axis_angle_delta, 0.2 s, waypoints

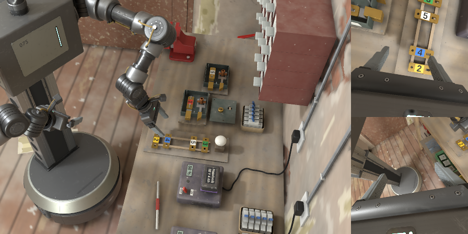R 354 -98 283, -30 69 -66, 94 32 -10, 110. L 544 223 72, 45 29 -84, 55 -84 0, 90. Base. Camera 1265 -528 1431, -41 47 -78, 74 67 1

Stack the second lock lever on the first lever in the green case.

right position: 0.0 0.0 0.0
left position: 0.5 -4.3 -0.2; rotation: -0.59 0.81 0.00 0.7
base: 0.0 0.0 0.0
